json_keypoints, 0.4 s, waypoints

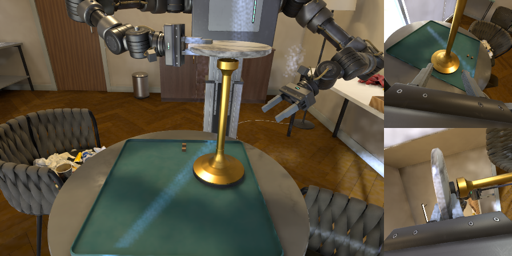R 528 -112 1160, 23 97 1, 0 1 -100, 16. L 488 111 955, 26 -79 -55, -95 -32 0, 70. Base. Camera 1194 -124 1250, -89 -4 -46, -5 100 2
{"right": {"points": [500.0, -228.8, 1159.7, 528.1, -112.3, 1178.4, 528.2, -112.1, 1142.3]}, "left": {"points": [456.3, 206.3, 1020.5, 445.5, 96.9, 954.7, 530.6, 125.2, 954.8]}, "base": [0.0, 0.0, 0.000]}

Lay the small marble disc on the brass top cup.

{"right": {"points": [500.4, -227.8, 1153.0, 528.3, -111.7, 1168.6, 528.6, -110.8, 1148.2]}, "left": {"points": [454.8, 206.7, 1021.2, 444.2, 97.3, 955.4, 529.2, 125.5, 955.7]}, "base": [0.1, 0.0, 0.000]}
